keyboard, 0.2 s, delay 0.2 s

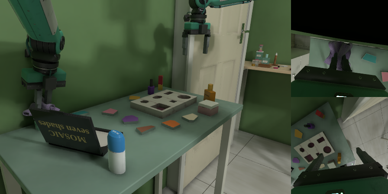R 221 100 958, 0 100 0, 85 0 52, 110. L -317 237 620, -23 97 6, 68 11 73, 14. Camera 304, 0 31 95, 100 -1 0

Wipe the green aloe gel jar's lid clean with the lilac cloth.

L> d7 s4 x7
